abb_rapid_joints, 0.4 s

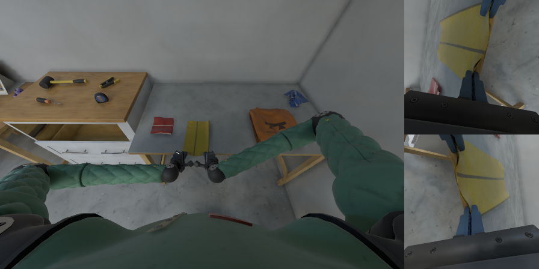R joints 65 33 -124 126 -15 -81 28, 537 -19 814, 79 23 -56, 58 0 82, 3. L joints 38 50 -93 128 -22 -65 6, 540 104 813, 79 -25 -56, -57 0 -82, 3. Torso joints 802. Base. Head 0 53. Camera 135 2 1553, 60 0 -80, 0 -100 0
T_ROB_R: MoveAbsJ [65.3,32.8,-123.7,125.8,-15.0,-80.6,28.5], vmax, fine, tool0;
T_ROB_R: g_MoveTo 2.6;
T_ROB_L: MoveAbsJ [37.8,50.3,-92.8,128.2,-21.7,-65.0,6.2], vmax, fine, tool0;
T_ROB_L: g_MoveTo 2.8;
Set_torso [802.3];
Set_base [0.0,0.0,0.0];
Set_head [0.0,52.7];

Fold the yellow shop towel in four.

T_ROB_R: MoveAbsJ [66.1,33.2,-123.1,126.1,-12.7,-79.3,28.1], vmax, fine, tool0;
T_ROB_R: g_MoveTo 0.0;
T_ROB_L: MoveAbsJ [39.0,50.3,-92.5,128.4,-18.2,-64.8,5.3], vmax, fine, tool0;
T_ROB_L: g_MoveTo 0.7;
Set_head [-0.1,52.6];
